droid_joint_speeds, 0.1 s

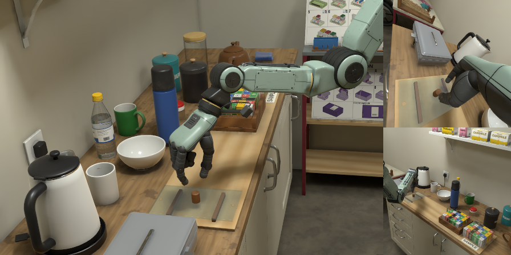R joints -22 31 73 8 -65 -13, 713 312 105, 3 2 -100, 82 57 3, 20, tips 20 29 148, 20 84 150, 8 52 89, -13 48 79. Torso joints 786. Camera 599 1454 776, 9 -90 -42, -99 -5 -9

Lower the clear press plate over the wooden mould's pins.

[0.00, 0.01, -0.15, 0.02, 0.13, -0.05, 0.83, 0.000, 0.000, 0.000, 0.000, 0.000, 0.000, 0.000, 0.000, 0.000, 0.000, 0.000, 0.000, 0.000]
